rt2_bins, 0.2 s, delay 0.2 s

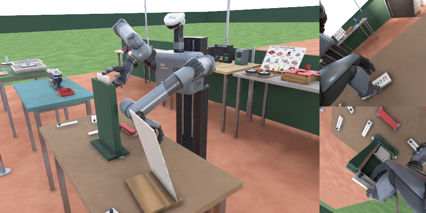R 633 -7 358, 96 -29 0, 0 -1 -100, 27, tips 17 25 123, 26 69 124, 6 69 124, -14 42 56. L 545 192 52, -1 -1 -100, 95 -30 -1, 44, tips 16 -16 124, 26 -77 125, 6 -77 125, -13 -40 67. Base. Camera 1345 895 612, -73 -60 -34, -63 78 -3

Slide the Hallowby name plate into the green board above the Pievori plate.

0 128 128 105 128 128 128 222 128 128 128 128 128 128 128 128 128 128 128 128 128 128 128 128 128 128 138 128 128 128 128 128 128 128 128 128 128 128 128 128 128 128
